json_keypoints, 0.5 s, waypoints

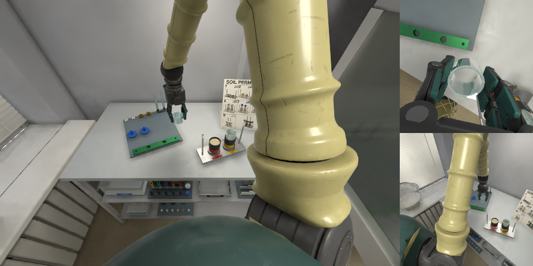R 654 -346 214, 1 1 -100, -31 -95 -1, 50. Head -39 45. Camera 113 -51 706, 55 -44 -71, -63 -78 0
{"arm": {"points": [653.0, -346.5, 333.8, 665.0, -312.3, 214.1, 643.5, -379.1, 213.4]}, "head": [-0.677, 0.792]}

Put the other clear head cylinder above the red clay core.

{"arm": {"points": [508.5, -432.0, 341.9, 518.2, -402.9, 222.0, 499.8, -460.4, 221.8]}, "head": [-0.675, 0.791]}
